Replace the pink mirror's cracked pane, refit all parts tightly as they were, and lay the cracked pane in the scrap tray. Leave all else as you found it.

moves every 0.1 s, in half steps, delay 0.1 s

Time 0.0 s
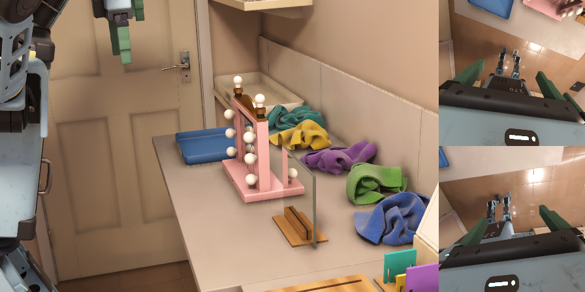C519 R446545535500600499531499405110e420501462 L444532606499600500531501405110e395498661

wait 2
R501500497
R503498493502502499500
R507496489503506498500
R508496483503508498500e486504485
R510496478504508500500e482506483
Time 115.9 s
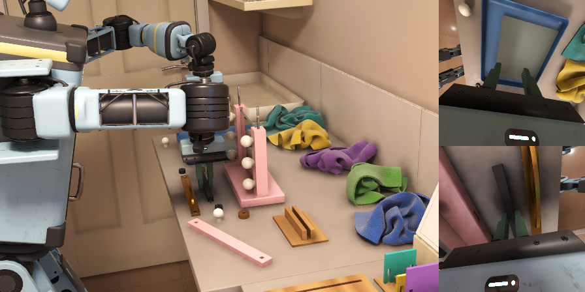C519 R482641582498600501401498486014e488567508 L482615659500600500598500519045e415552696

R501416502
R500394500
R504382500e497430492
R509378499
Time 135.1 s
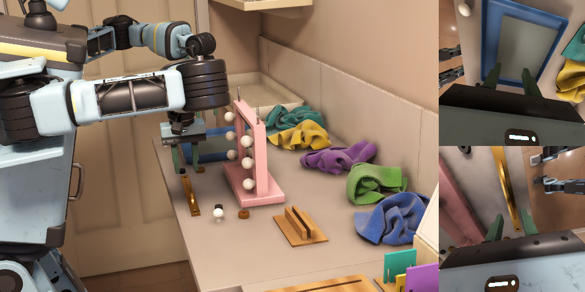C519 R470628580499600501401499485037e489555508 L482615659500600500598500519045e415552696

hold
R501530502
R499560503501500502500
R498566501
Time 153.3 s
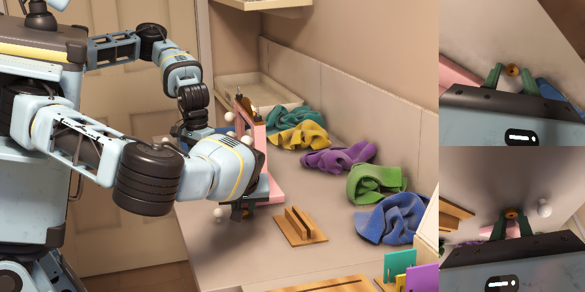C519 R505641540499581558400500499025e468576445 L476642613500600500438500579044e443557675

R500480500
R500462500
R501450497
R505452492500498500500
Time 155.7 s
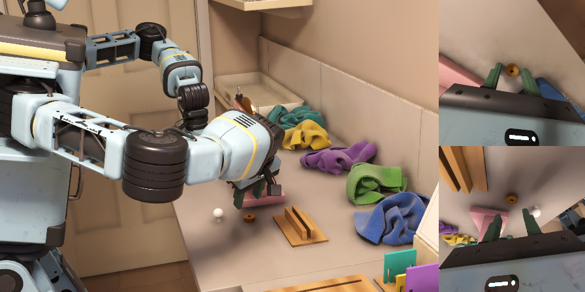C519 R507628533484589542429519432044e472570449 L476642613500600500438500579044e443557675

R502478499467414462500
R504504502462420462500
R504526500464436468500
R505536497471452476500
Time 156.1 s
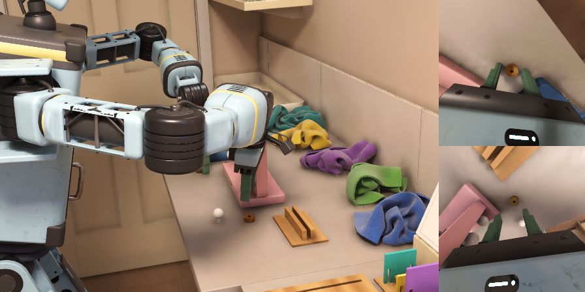C519 R508627534492599513479511403044e478565457 L476642613500600500438500579044e443557675

R504526495483474487500
hold
R500500500
hold
R498504501
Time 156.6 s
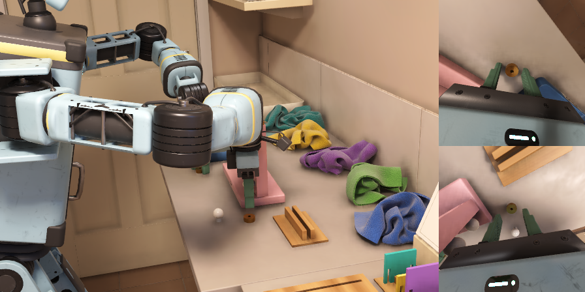C519 R508631533499600501496501400044e481565462 L476642613500600500438500579044e443557675

R498526501
R498548501
R497552502
R498542501
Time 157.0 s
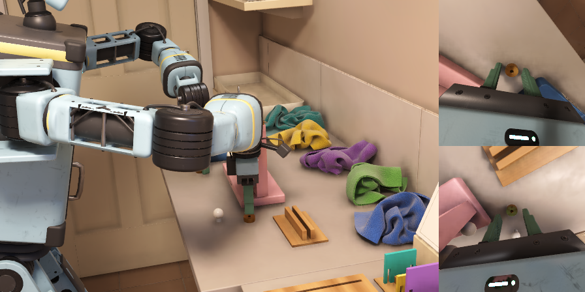C519 R508636533499600501496501400044e481567463 L476642613500600500438500579044e443557675

R500524500
hold
hold
hold
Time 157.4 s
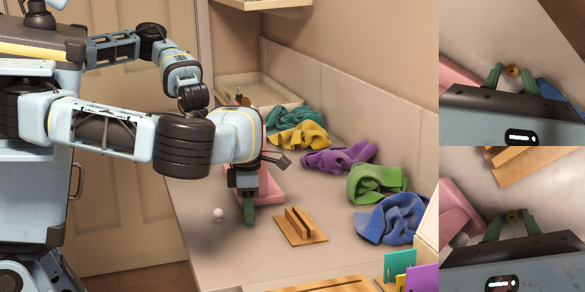C519 R508642533499600501496501400044e481570464 L476642613500600500438500579044e443557675

R500500500500500500460 L500500500500500500460
R500500500500500500460 L500500500500500500460
R500500500500500500460 L500500500500500500462
R498500501500500500471
hold
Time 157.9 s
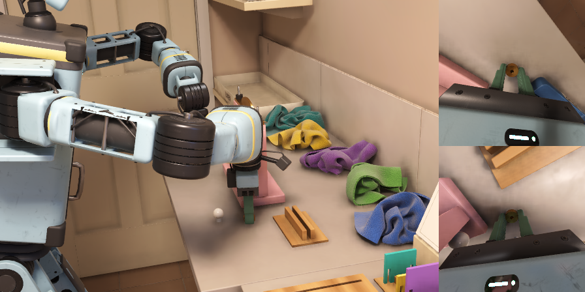C519 R508642533499600501496501400025e481570464 L476642613500600500438500579025e443557675

R500500500
R500486500 L500486500
R500464500e501476494 L500462500
R502434499500494500500 L500432500500490500500e492458505
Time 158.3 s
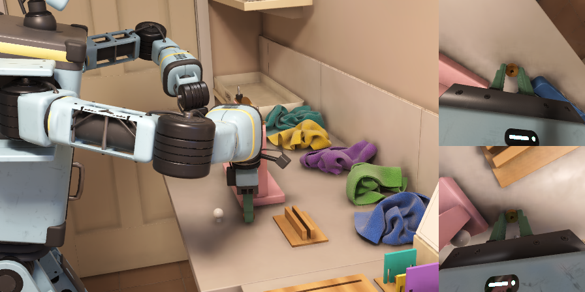C519 R508640533499600501496501400025e481570464 L476640613500600500438500579025e442557675

R499408498500486500500 L500406500499474503500e487444506
R500388500500478500500 L502386499498460501500
R500384500498472501500 L502380499500450500500
R501380502498468501500 L509378499501444502500
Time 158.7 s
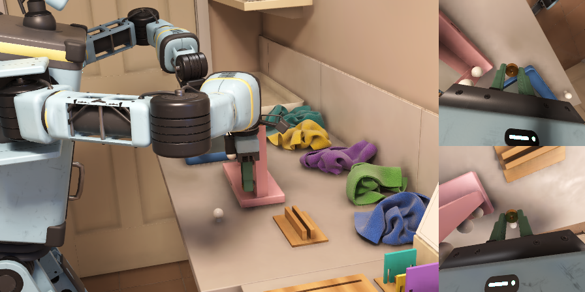C519 R508619533499600501509501400025e480560462 L477618613500600500422500562025e439546677

R501378502500466500500 L516378499501440502500
R502380503500466500500 L524378497500440500500e488434484
R504382507500466500500 L530380495500440500500e490432476
R510388524498468501500 L546390495500442500500
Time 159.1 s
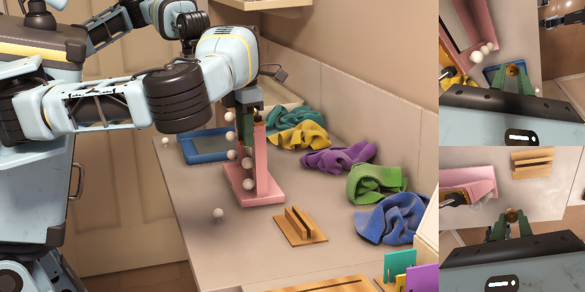C519 R508592534499600502534502406025e480549463 L481591613500600500402500522025e436532675

R520400551499470498500 L568406493500444500500
R528436575499474498500e520460584 L587440492500452500500
R535472589500480500500e520476592 L601474491500466500500
R530504578500488500500e517494579 L587504492500480500500
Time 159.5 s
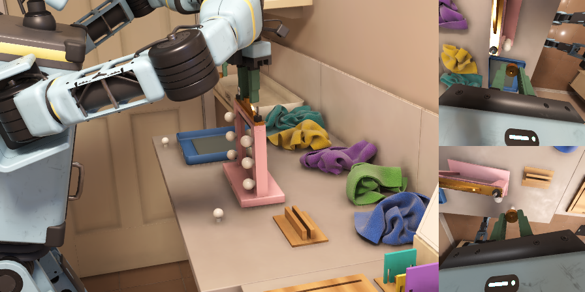C519 R514574549499600501555502417025e484538481 L500573611499600500402499480025e442523661

R517524546 L553526495
R507524519 L522526498501498497500
hold
hold
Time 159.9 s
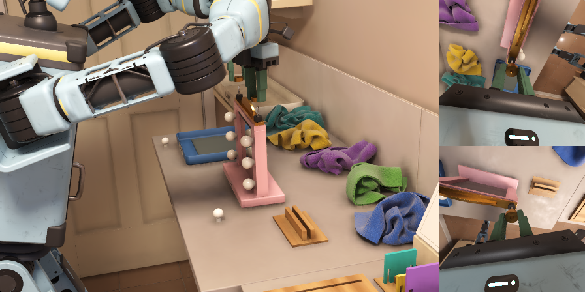C519 R517578555499600501557501418025e486539487 L507578610499600500403499476025e446526657

R500500500 L501500502
hold
L500502500
hold
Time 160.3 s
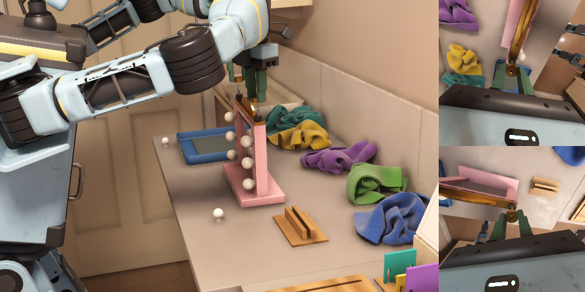C519 R517578555499600501557501418025e486539487 L507578610499600500403499476025e446526657

hold
R500506500 L499508498
R501514502 L499514498
R501516502 L499516498
